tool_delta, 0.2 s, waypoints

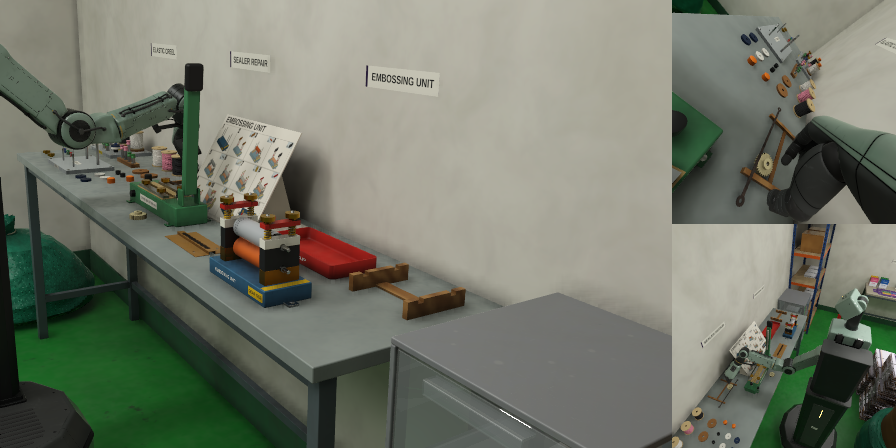R -439 450 2259, 32 94 8, -41 6 91, 26, tips 19 25 148, 20 87 150, 8 52 89, -14 48 79. Base. Camera 534, 1 26 96, 100 -3 0

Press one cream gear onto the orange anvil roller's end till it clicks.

R497503503499498499501t500500500i500500500m500500500r500500500 B500500500
